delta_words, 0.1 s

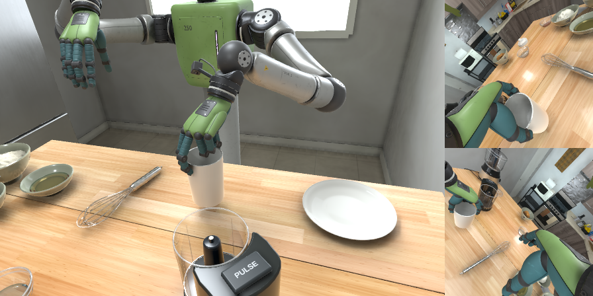R -301 171 661, 0 100 0, -2 0 -100, 96, tips 15 -12 123, 21 106 124, 4 106 125, -13 107 122, -28 104 102. L -67 336 526, 0 100 -1, 68 1 73, 75, tips 15 -1 125, 24 -90 125, 6 -92 125, -10 -41 58, -21 -40 53. Camera 484, -3 51 86, 100 7 0

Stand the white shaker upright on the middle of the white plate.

R right 0 L right 48 up 20 near 4 cw 3 close 14t501479500i499512500m500512499r500499499l500500499
